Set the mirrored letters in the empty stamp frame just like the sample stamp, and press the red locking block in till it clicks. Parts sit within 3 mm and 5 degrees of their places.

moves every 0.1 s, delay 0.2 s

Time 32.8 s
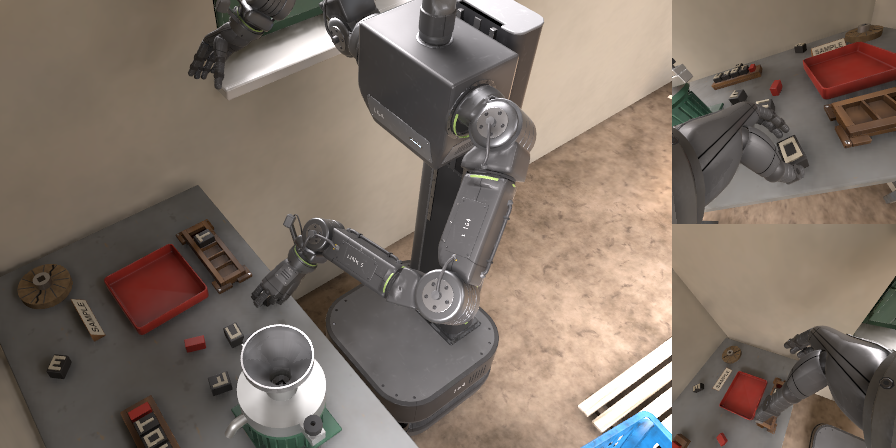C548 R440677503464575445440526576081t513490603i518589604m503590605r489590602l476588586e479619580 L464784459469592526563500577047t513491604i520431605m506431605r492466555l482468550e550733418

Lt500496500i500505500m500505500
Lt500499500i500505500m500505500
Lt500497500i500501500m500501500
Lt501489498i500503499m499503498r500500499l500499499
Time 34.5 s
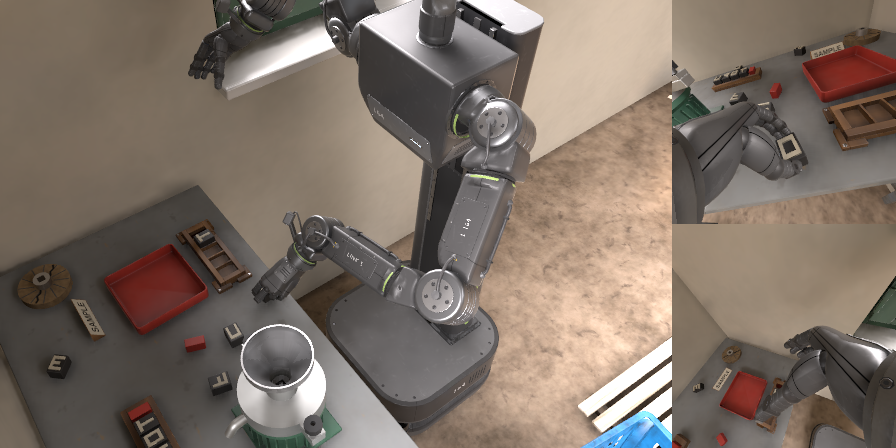C548 R440677503464575445440526576081t513490603i518589604m503590605r489590602l476588586e479619580 L463780460468591526564500577035t513485604i520438605m505438605r491466549l482466544e550732418

L457485539501510507500e462498523
L455492541501510507500e463500528
L454496542501510507500e464501532
L455499541501509507500e466500534
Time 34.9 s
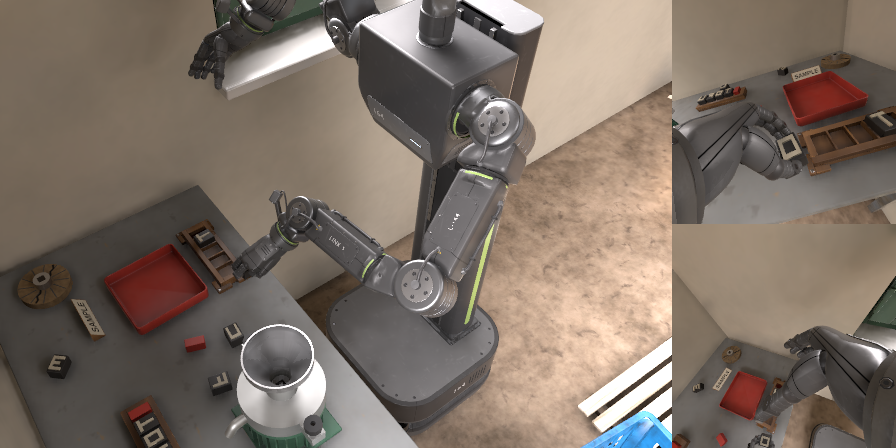C548 R440677503464575445440526576081t513490603i518589604m503590605r489590602l476588586e479619580 L451772470465589530571504570035t513485604i520438605m505438605r492465547l482465543e539730422

L458502539502509507500e469500535
L467507531501507506500e477501530
L479512520
L491514509
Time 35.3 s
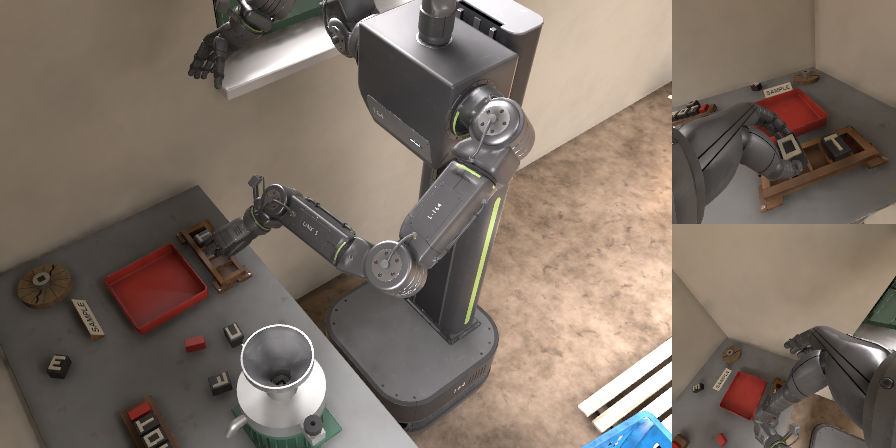C548 R440677503464575445440526576081t513490603i518589604m503590605r489590602l476588586e479619580 L435772484463586535578509562035t513485604i520438605m505438605r492465547l482465543e527730433

L498512503
L501509500
hold
L501502500
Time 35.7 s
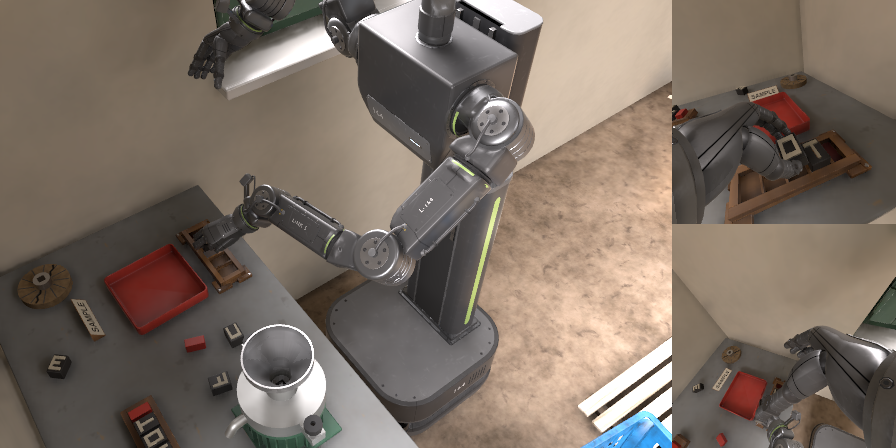C548 R440677503464575445440526576081t513490603i518589604m503590605r489590602l476588586e479619580 L429776489461585537580511559035t513485604i520438605m505438605r492465547l482465543e524732439

hold
hold
hold
hold
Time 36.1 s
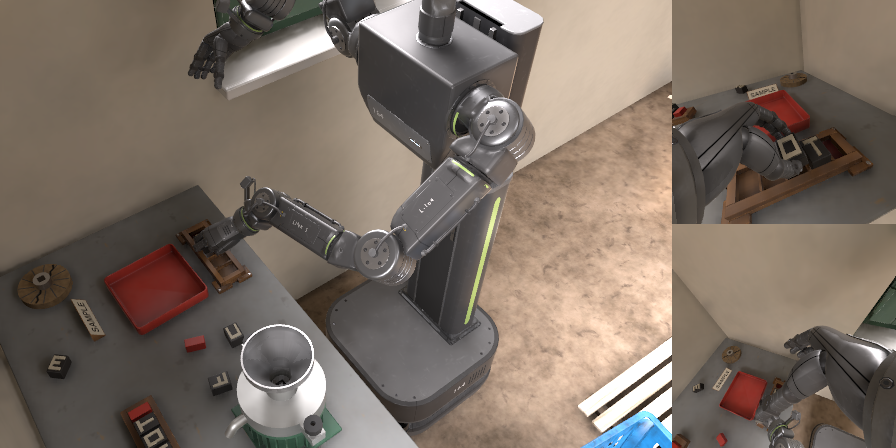C548 R440677503464575445440526576081t513490603i518589604m503590605r489590602l476588586e479619580 L429777489461585537580511559035t513485604i520438605m505438605r492465547l482465543e524732440

hold
L502500500
L502502500
L502504500
L501505500
L502505500
L504503501501500500500
L505501501502500498500
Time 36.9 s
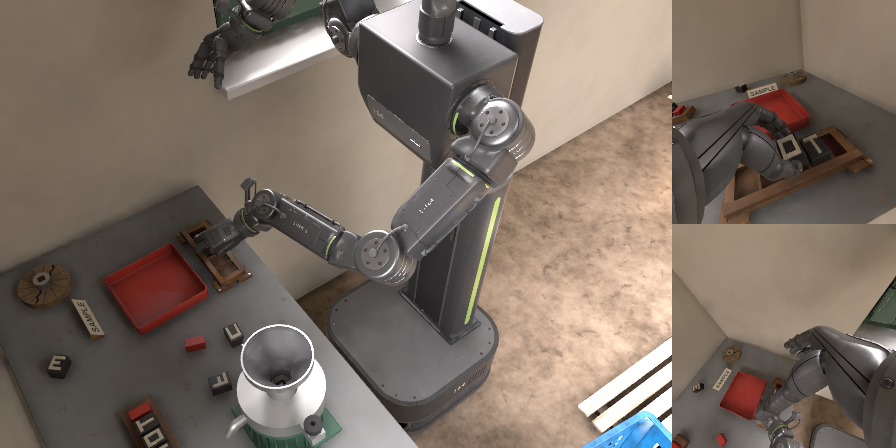C548 R440677503464575445440526576081t513490603i518589604m503590605r489590602l476588586e479619580 L429779489461585537580511559035t513485604i520438605m505438605r492465547l482465543e524733441

L503501500505501495500
L500501498505501493500
L500501498504501493500
L500500498500500493500
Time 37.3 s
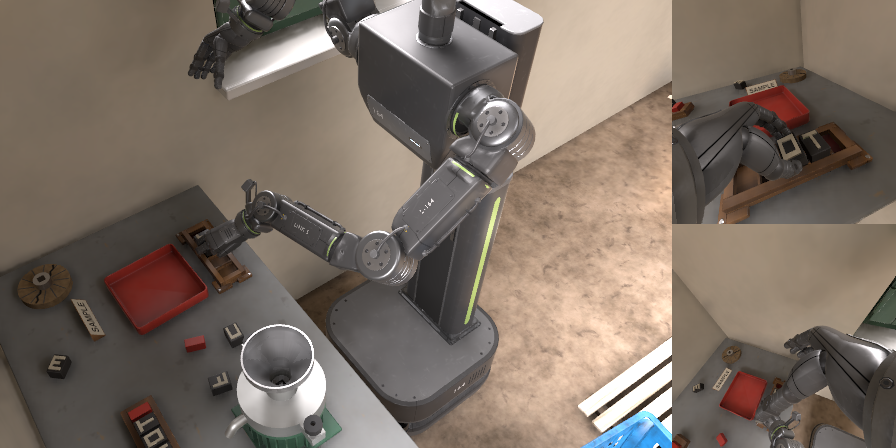C548 R440677503464575445440526576081t513490603i518589604m503590605r489590602l476588586e479619580 L430780489463585539580508559035t512485604i520438605m506437606r492465547l482465543e525733440

L500499500495500493500
L499499502492500493500e485488508
L498501503492500494500
L499502502494500495500
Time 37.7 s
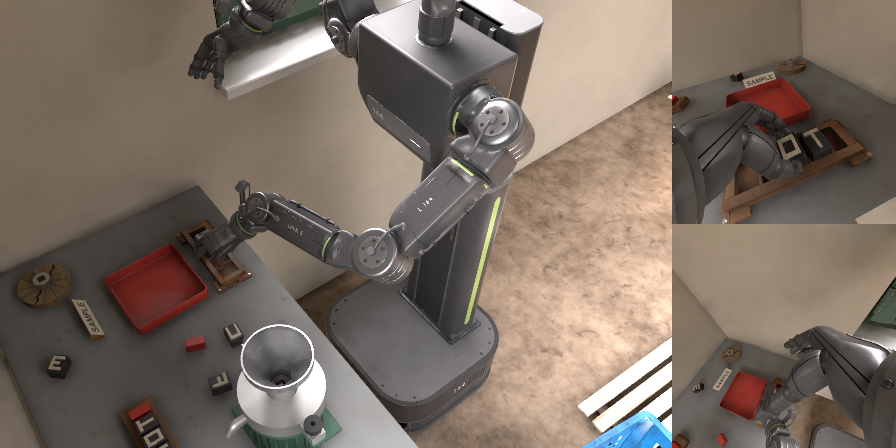C548 R440677503464575445440526576081t513490603i518589604m503590605r489590602l476588586e479619580 L430780489470587540581500559035t513485604i520438605m506437606r492465547l482465543e522731441

L500503502
L501503501498500499500
L501503501
L501503500
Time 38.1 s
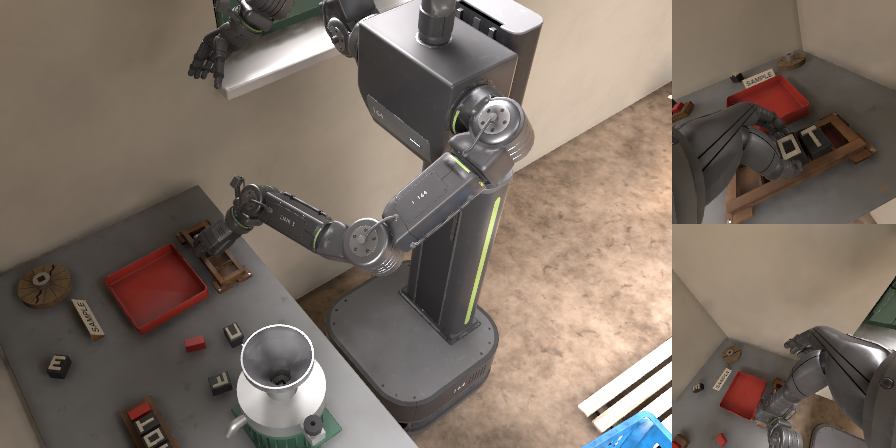C548 R440677503464575445440526576081t513490603i518589604m503590605r489590602l476588586e479619580 L429781490476591533581500559035t513485604i520438605m506437606r492465547l482465543e519728443

hold
hold
Lt501485498i500508499m500508498r500499500
L501499500t500494499i500503499m500503499
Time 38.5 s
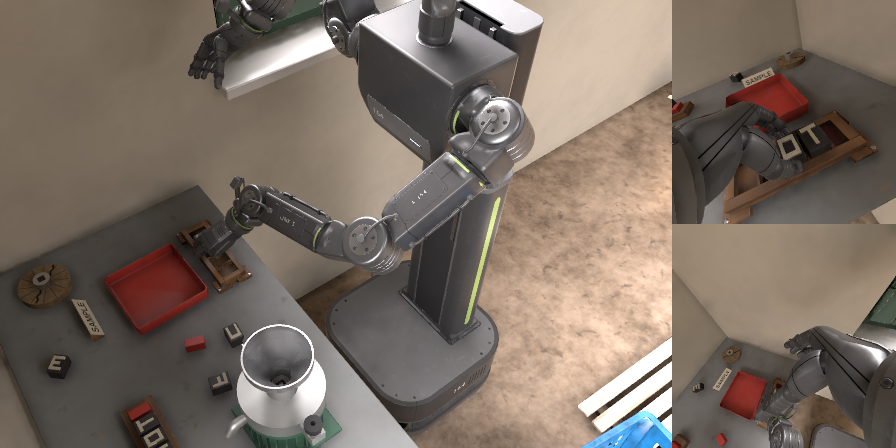C548 R440677503464575445440526576081t513490603i518589604m503590605r489590602l476588586e479619580 L429782490476592532581501559035t513485604i519438605m506438605r492465547l482465543e519729444

L501498500t500501500i500499500m500499500r500501500
L501497500t500501500r500501500
L501494500t500501500i500498500m500498500
L501490499499500500500i500499500m500499500
L503482492496501501500t500502500i500497500m500497500
L504477483492501502500t500508500i500492500m500491500r500500502l500500501
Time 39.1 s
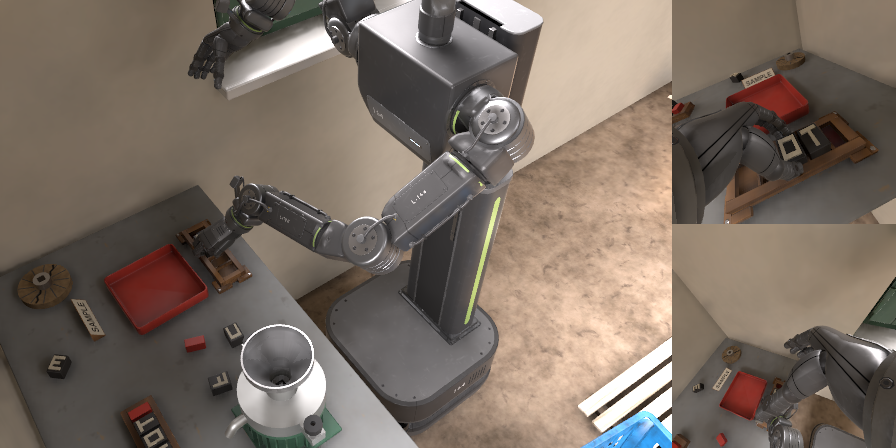C548 R440677503464575445440526576081t513490603i518589604m503590605r489590602l476588586e479619580 L429781490476592532581501559039t512487605i520436605m506435605r492465548l482465543e518729444

L506478471487502503500t500508500i500491500m500491500r500501503l500501504e502487478
L508484462482502504500e505487476
L510491455479502504500r500501505l500501502e507488475
L511494451477501504500r500500504l500500501e509489476
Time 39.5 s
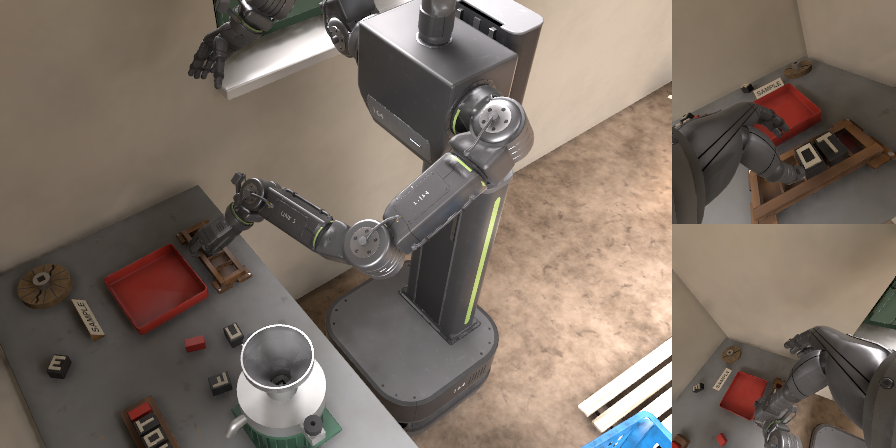C548 R440677503464575445440526576081t513490603i518589604m503590605r489590602l476588586e479619580 L430775483474594523581509557054t512494605i520428605m506427606r492466550l482466545e519726440

L511496446477500503500l500500501e510489476
L511497442477500501500r500500502e511488476
L511498439478499498500l500500501e511486476
L512499437480499494500r500500501l501501502e510485478
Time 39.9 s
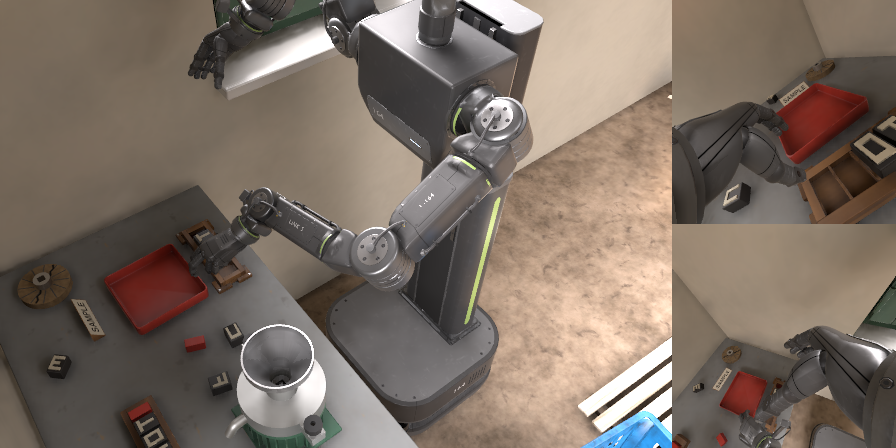C548 R440677503464575445440527576081t513490603i518589604m503590605r489590602l476588586e479619580 L433773465470595498581527552057t512496604i520426605m506426605r492466554l482467547e522722431

L511499436482499490500e509483479
L511499436484499486500e506481482
L510501438487499482500l500500501e504480485
L509501441489499480500e501480489
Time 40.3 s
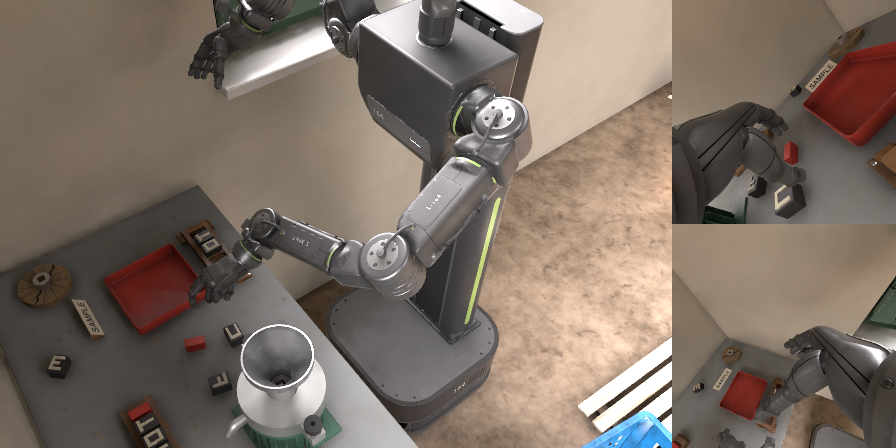C548 R440677503464575445440526576081t513490603i518589604m503590605r489590602l476588586e479619580 L437773443477594475583532545057t512496604i520426605m506426605r492466555l482467549e526717423

L508501444490500479500
L507502449492501479500
L506502456493502481500
L505501464495502484500
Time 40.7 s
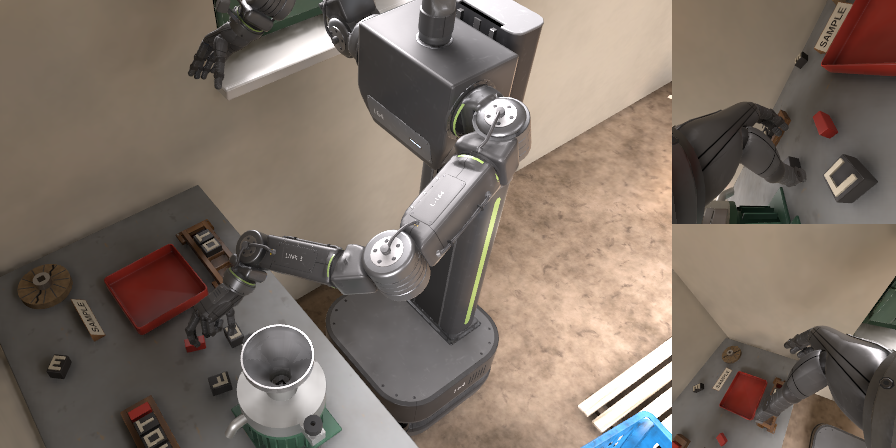C548 R440677503464575445440526576081t513490603i518589604m503590605r489590602l476588586e479619580 L440774422499593462589518542057t512496604i520426605m506426605r492466555l482467550e526710418

L504501473496502487500
L504500479497501491500
L503500486498501494500
L503500490
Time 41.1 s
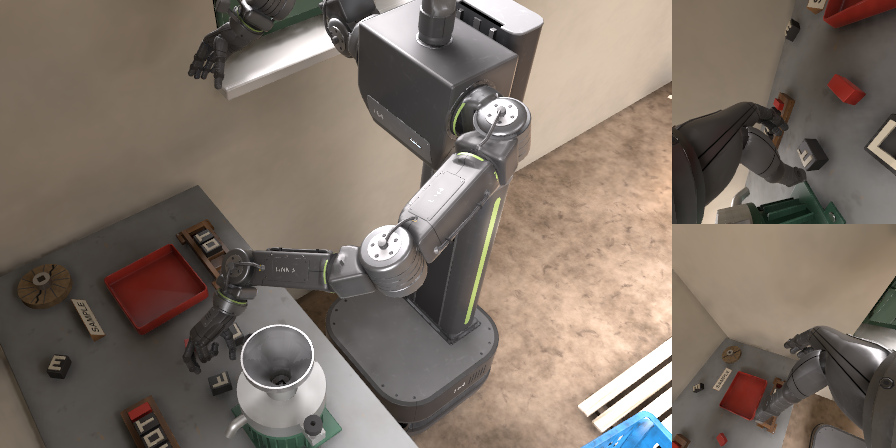C548 R440677503464575445440526576081t513490603i518589604m503590605r489590602l476588586e479619580 L442774410516589457592503539057t512496604i520426605m506426605r492466555l482467550e525707418

L502500495499500499500
hold
hold
hold
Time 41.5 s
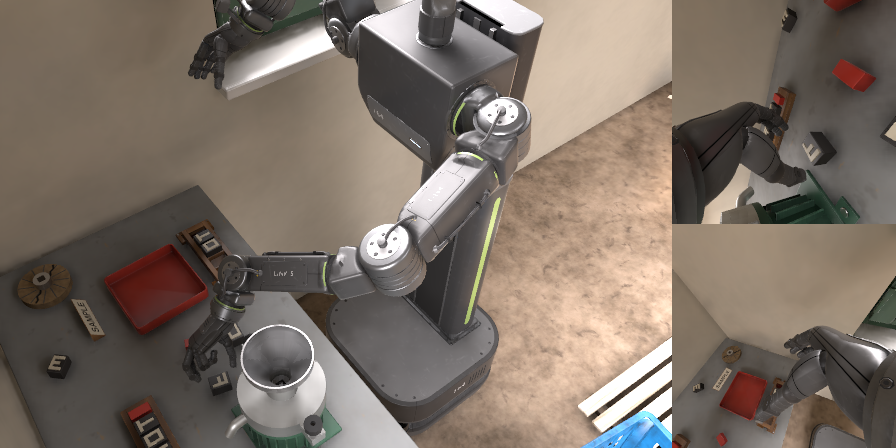C548 R440677503464575445440526576081t513490603i518589604m503590605r489590602l476588586e479619580 L443774406519587455592500539057t512496604i520426605m506426605r492466555l482467550e525707418

hold
L501504500
L501510500
L501517500
L501522500t500497500i500503500m500503500e494510510
L501521501t500495500i500505500m500505500
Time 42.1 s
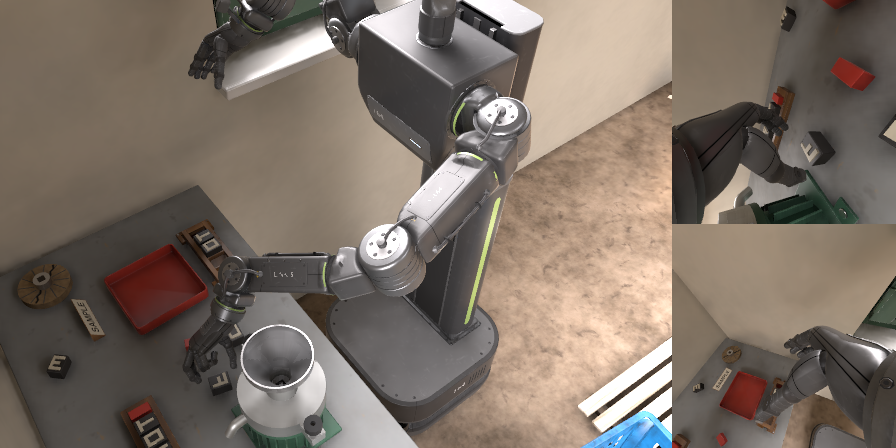C548 R440677503464575445440526576081t513490603i518589604m503590605r489590602l476588586e479619580 L443776406519587455592500539057t512496604i520426605m506426605r492466555l482467550e524708419

L501517501t500495500
L501511500t500495500i500505500m500505500
L501507500t500496500i500505500m500505500
Lt500496500i500505500m500505500
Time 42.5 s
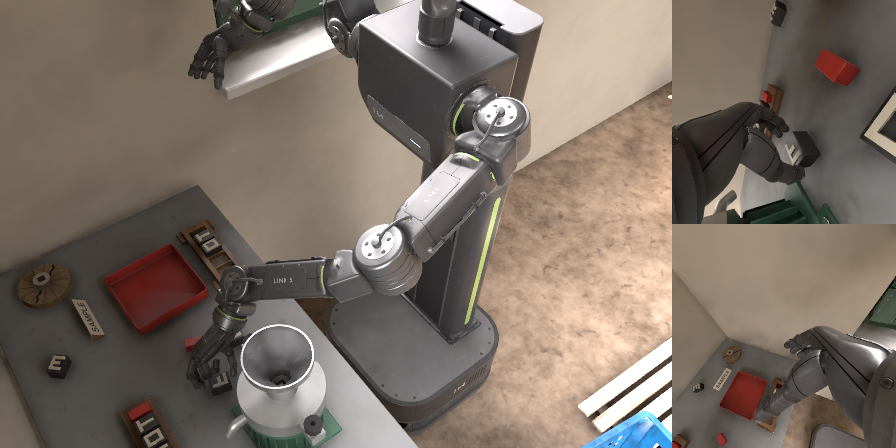C548 R440677503464575445440526576081t513490603i518589604m503590605r489590602l476588586e479619580 L443783406519587455592500539049t513492604i520430605m506430605r492466555l482467550e523711422

Lt500496500i500505500m500506500
Lt500496500i500505500m500506500
Lt500499500i500505500m500506500
Lt500497500i500501500m500502499
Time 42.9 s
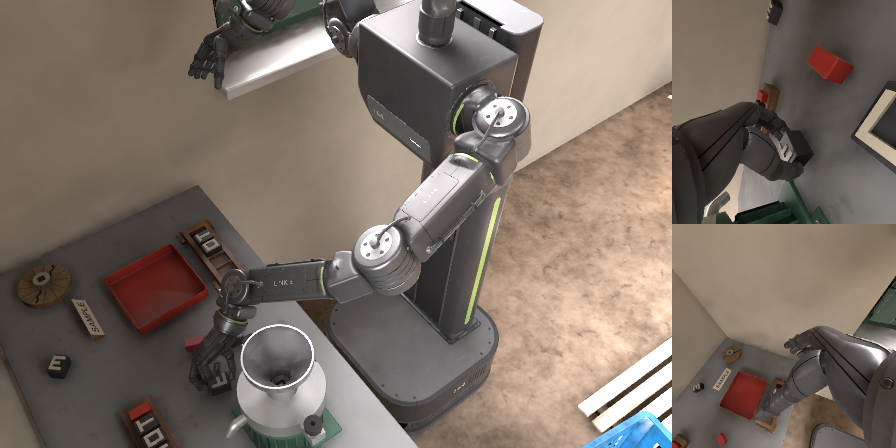C548 R440677503464575445440526576081t513490603i518589604m503590605r489590602l476588586e479619580 L443785406519587455592500539039t513487605i520436605m506436606r492466555l482467550e523712423

Lt501489498i500503499m499504498r500500499l500500499
Lt501481497i499506499m499506498r500500497l501500498
Lt501480496i499508498m499508497
Lt501481496i499510498m500510497l501500498
